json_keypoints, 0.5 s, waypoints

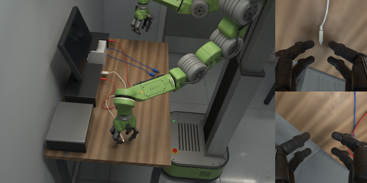R 436 -259 126, 0 0 -100, 70 71 0, 41, tips 19 -29 147, 18 29 146, -18 29 146, -18 -29 146. L 465 452 52, -1 0 -100, -90 -44 1, 26, tips 18 21 147, 18 -21 147, -18 -21 147, -18 22 146. Base. Camera 419 1145 1086, 0 -69 -73, -100 -7 6
{"right": {"points": [436.2, -259.4, 245.7, 414.2, -281.3, 125.8, 457.2, -237.6, 125.6], "thumb": [18.6, -28.7, 146.6], "index": [18.4, 28.5, 146.2], "middle": [-18.4, 29.2, 146.3], "ring": [-18.4, -29.4, 146.3]}, "left": {"points": [465.8, 451.2, 171.8, 443.8, 441.3, 52.0, 485.4, 461.9, 51.7], "thumb": [18.5, 21.1, 146.8], "index": [18.4, -21.2, 146.8], "middle": [-18.4, -21.3, 146.5], "ring": [-18.4, 21.7, 146.4]}, "base": [0.0, 0.0, 0.000]}

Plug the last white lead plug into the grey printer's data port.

{"right": {"points": [436.3, -259.4, 245.7, 414.1, -281.4, 125.8, 457.4, -237.4, 125.6], "thumb": [18.6, -28.4, 146.5], "index": [18.4, 28.8, 146.2], "middle": [-18.4, 29.4, 146.2], "ring": [-18.4, -29.2, 146.2]}, "left": {"points": [464.8, 453.3, 141.9, 449.3, 445.3, 21.9, 480.3, 460.3, 21.8], "thumb": [18.4, 18.0, 146.5], "index": [18.4, -18.1, 146.6], "middle": [-18.4, -18.5, 146.3], "ring": [-18.4, 17.9, 146.2]}, "base": [0.1, 0.0, 0.000]}
